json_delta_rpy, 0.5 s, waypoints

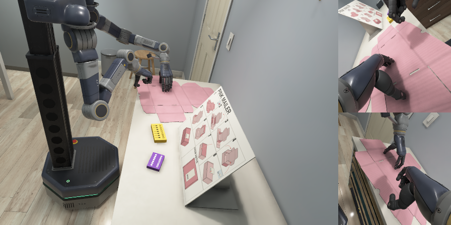R 377 -48 75, 7 3 -100, 90 42 8, 28, tips 16 17 107, 16 77 107, 6 43 74, -10 40 66, -22 39 60. L 524 68 15, 1 -3 -100, 0 100 -3, 96, tips 15 11 123, 21 -106 124, 4 -106 125, -13 -107 122, -28 -104 102. Base. Camera 178 -1123 660, 28 78 -56, 96 -24 15

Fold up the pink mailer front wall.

{"right": {"position": {"x": -9.3, "y": 3.1, "z": -44.4}, "rotation": {"roll": 0.0, "pitch": 0.5, "yaw": 0.0}, "thumb": {"thumb_x": -0.2, "thumb_y": 0.1, "thumb_z": -0.2}, "index": {"index_x": -0.5, "index_y": 0.0, "index_z": 0.0}, "middle": {"middle_x": 0.0, "middle_y": 0.4, "middle_z": -0.1}, "ring": {"ring_x": 0.0, "ring_y": 0.0, "ring_z": 0.3}, "little": {"little_x": 0.3, "little_y": 0.0, "little_z": 0.1}}, "left": {"position": {"x": -0.7, "y": 0.1, "z": -15.1}, "rotation": {"roll": 2.8, "pitch": 0.7, "yaw": 0.3}, "thumb": {"thumb_x": 0.8, "thumb_y": -3.0, "thumb_z": 0.7}, "index": {"index_x": 0.0, "index_y": 0.1, "index_z": 0.0}, "middle": {"middle_x": -3.4, "middle_y": -2.4, "middle_z": 1.3}}, "base": {"forward": 0.1, "left": 0.0, "turn_left": 0.0}}
